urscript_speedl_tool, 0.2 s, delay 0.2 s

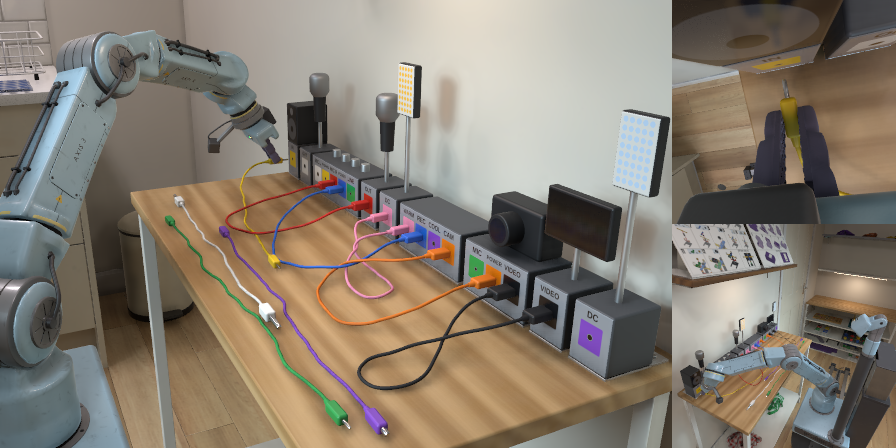R -136 359 1419, 44 87 22, 43 1 -90, 11. Base. Camera 1211, 0 34 94, 100 1 0

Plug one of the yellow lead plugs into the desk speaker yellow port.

speedl(in_tool([0.038, -0.002, 0.019, 0.00, 0.00, 0.00]), a=5)
rq_move(255)
set_base([0.000, 0.000, 0.00])
